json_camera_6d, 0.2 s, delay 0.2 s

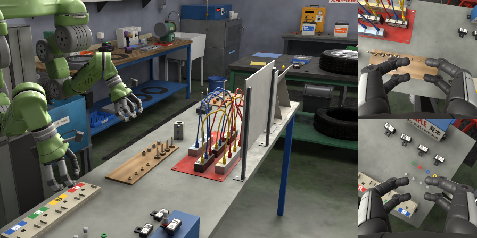R -298 179 1022, 30 89 35, 9 34 -94, 28, tips 18 -22 131, 18 22 131, -18 21 130, -18 -21 130. L -176 -3 1484, 47 87 13, -33 31 -89, 27, tips 18 22 131, 18 -21 130, -18 -21 130, -18 21 130. Base. Camera 720, 1 -94 -34
{"right": {"position": [-0.298, 0.179, 1.022], "rotation": [0.948, -0.316, -0.020, 0.092, 0.336, -0.938], "gripper": 0.028, "thumb": [0.018, -0.022, 0.131], "index": [0.018, 0.022, 0.131], "middle": [-0.018, 0.021, 0.130], "ring": [-0.018, -0.021, 0.130]}, "left": {"position": [-0.176, -0.003, 1.484], "rotation": [0.818, -0.377, -0.435, -0.328, 0.315, -0.891], "gripper": 0.027, "thumb": [0.018, 0.022, 0.131], "index": [0.018, -0.021, 0.130], "middle": [-0.018, -0.021, 0.130], "ring": [-0.018, 0.021, 0.130]}, "base": [0.000, 0.000, 0.000]}

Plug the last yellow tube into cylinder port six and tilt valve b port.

{"right": {"position": [-0.297, 0.179, 1.023], "rotation": [0.949, -0.314, -0.019, 0.092, 0.337, -0.937], "gripper": 0.028, "thumb": [0.019, -0.022, 0.130], "index": [0.018, 0.022, 0.131], "middle": [-0.018, 0.021, 0.130], "ring": [-0.018, -0.021, 0.130]}, "left": {"position": [-0.175, -0.002, 1.485], "rotation": [0.819, -0.375, -0.434, -0.328, 0.315, -0.891], "gripper": 0.027, "thumb": [0.018, 0.022, 0.131], "index": [0.018, -0.021, 0.131], "middle": [-0.018, -0.022, 0.130], "ring": [-0.018, 0.021, 0.130]}, "base": [-0.083, 0.004, 0.000]}
